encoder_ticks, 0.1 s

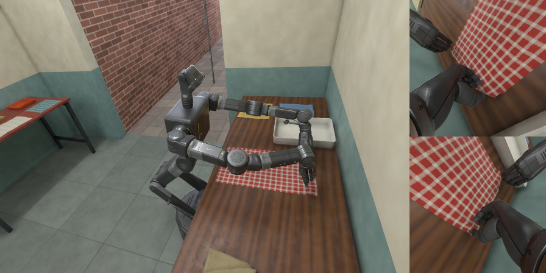R joints 85 11 -73 36 86 -74 -76, 675 -129 67, 24 -30 -92, -1 95 -31, 18, tips 15 30 125, 21 63 126, 4 62 125, -12 63 122, -27 64 110. L joints 83 8 -59 32 75 -80 -81, 672 122 67, 24 28 -93, 7 95 31, 21, tips 15 -29 125, 21 -64 125, 4 -64 125, -13 -65 122, -27 -66 110. Torso joints 250. Base. Camera 549 -1005 986, -34 74 -58, 94 32 -13
3020,2178,1221,2459,3030,1206,1183,18,15,30,125,21,63,126,4,62,125,-12,63,122,-27,64,110,2989,2136,1378,2414,2902,1139,1123,21,15,-29,125,21,-64,125,4,-64,125,-13,-65,122,-27,-66,110,250,0,0,2048

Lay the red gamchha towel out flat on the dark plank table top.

3022,2189,1224,2469,3031,1201,1182,26,15,25,125,21,69,126,4,69,125,-12,69,122,-27,71,110,2990,2145,1381,2421,2904,1133,1123,28,15,-24,125,21,-69,125,4,-70,125,-13,-71,122,-27,-72,110,250,0,0,2048
